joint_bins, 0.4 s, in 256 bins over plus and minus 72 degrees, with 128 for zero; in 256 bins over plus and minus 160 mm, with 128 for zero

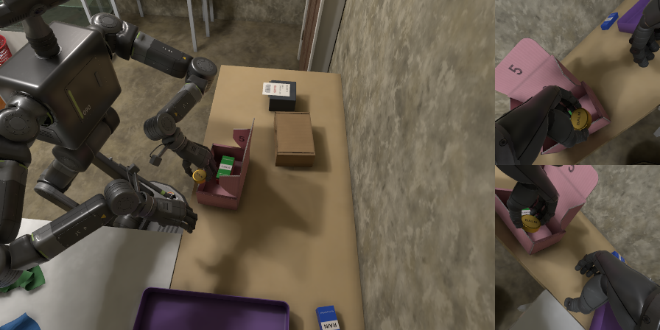R joints 49 65 -55 125 56 -63 31, 421 -226 137, 0 0 -100, 90 43 0, 59, tips 15 9 125, 21 84 126, 4 84 125, -13 84 122, -27 86 109. L joints 68 10 -82 108 31 -104 92, 419 -44 125, 0 0 -100, -100 -10 0, 41, tips 15 -18 124, 21 -73 126, 4 -73 126, -12 -66 122, -28 -68 109. Torso joints 320. Base. Camera 743 -601 1053, -16 56 -81, 96 29 1

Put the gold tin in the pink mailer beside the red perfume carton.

128 128 128 128 128 128 128 159 128 128 128 128 128 128 128 128 128 128 128 128 128 128 128 128 131 129 117 127 140 120 69 129 128 129 128 128 128 128 128 128 128 128 128 128 128 128 128 128 128 128
